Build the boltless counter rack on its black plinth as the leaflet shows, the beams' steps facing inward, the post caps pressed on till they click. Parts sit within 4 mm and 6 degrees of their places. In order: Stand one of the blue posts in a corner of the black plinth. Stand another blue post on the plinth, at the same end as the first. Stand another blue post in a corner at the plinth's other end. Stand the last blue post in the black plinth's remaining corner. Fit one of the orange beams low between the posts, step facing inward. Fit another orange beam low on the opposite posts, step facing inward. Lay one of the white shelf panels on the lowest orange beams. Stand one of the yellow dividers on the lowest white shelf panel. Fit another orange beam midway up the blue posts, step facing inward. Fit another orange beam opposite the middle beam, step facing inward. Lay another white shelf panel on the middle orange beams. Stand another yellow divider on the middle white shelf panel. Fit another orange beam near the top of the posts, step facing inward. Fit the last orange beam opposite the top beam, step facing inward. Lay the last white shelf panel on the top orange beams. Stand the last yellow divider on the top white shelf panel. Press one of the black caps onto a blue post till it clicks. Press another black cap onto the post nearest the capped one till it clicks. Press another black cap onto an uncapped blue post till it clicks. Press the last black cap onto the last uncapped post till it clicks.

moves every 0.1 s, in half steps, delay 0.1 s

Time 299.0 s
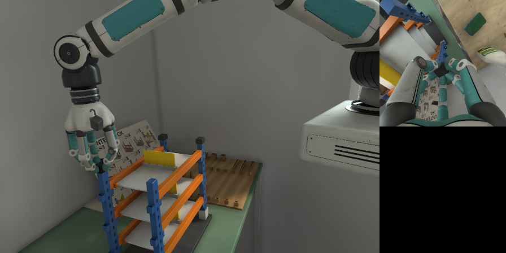C515 R441557378503600499408503540015t500479646i517496646m507511644r493511644l481495646e535458381

R503508500t500531478m504481492r495483493
R503508500
R504508501
R504508501
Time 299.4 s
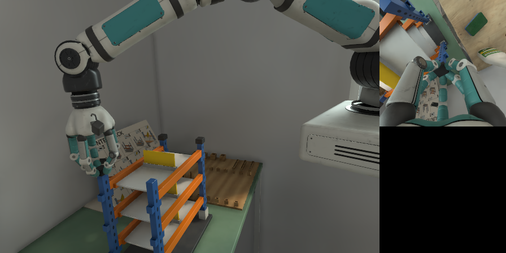C515 R441559378503600499408503539015t500479646i517496646m507511644r493511644l481495646e534459381

R504508501
R503510500
R506514499
R506518499
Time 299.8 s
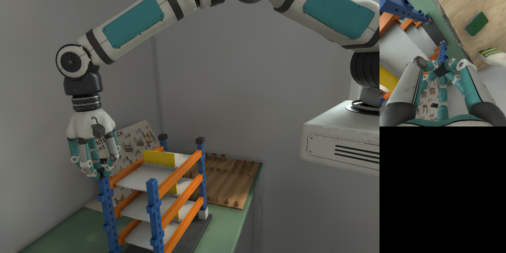C515 R441561378503600499408503539015t500479646i517496646m507511644r493511644l481495646e534459381

R504522501500500500500
R504528501t500526484i467509474m484476477r516476478l534510475
R506532499
R502498501500500500500
